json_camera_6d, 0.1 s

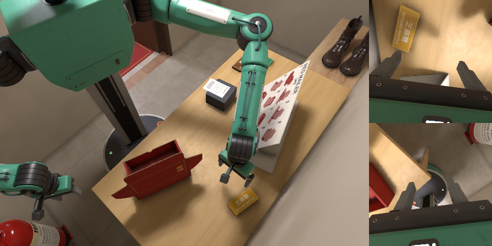R -416 259 838, 8 50 86, -97 24 -5, 60. L 185 189 873, 7 56 82, -71 -55 44, 110. Base. Camera 994, -8 -50 -86
{"right": {"position": [-0.416, 0.259, 0.838], "rotation": [0.234, 0.830, -0.506, -0.969, 0.240, -0.055], "gripper": 0.060}, "left": {"position": [0.185, 0.189, 0.873], "rotation": [-0.705, 0.613, -0.357, -0.706, -0.555, 0.440], "gripper": 0.110}, "base": [0.000, 0.000, 0.000]}

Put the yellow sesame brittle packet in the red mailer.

{"right": {"position": [-0.416, 0.260, 0.838], "rotation": [0.233, 0.831, -0.506, -0.970, 0.238, -0.056], "gripper": 0.060}, "left": {"position": [0.211, 0.230, 0.851], "rotation": [-0.786, 0.552, -0.277, -0.613, -0.644, 0.456], "gripper": 0.110}, "base": [0.000, 0.000, 0.000]}
